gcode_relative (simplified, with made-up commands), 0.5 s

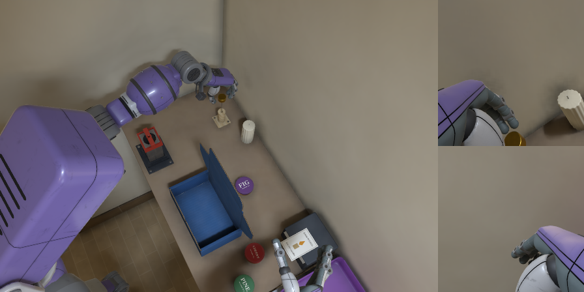R 452 -287 386, 73 68 9, 67 -68 -30, 96, tips 15 -12 123, 21 106 124, 4 106 125, -13 107 122. L 701 211 153, 2 1 -100, -96 26 -1, 41, tips 15 -18 124, 24 -73 125, 6 -75 126, -10 -40 66. Base. Camera 196 -296 1177, 33 33 -89, 73 -68 1

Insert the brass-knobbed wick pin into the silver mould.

T2 G91 G1 X0.5 Y-0.2 Z-0.9 A0.0 B0.0 C0.0 S5.9
T2 M100 (thumb) 0.0 -3.9 -0.7
T2 M100 (index) 0.1 8.2 0.2
T2 M100 (middle) 0.1 7.9 -0.7
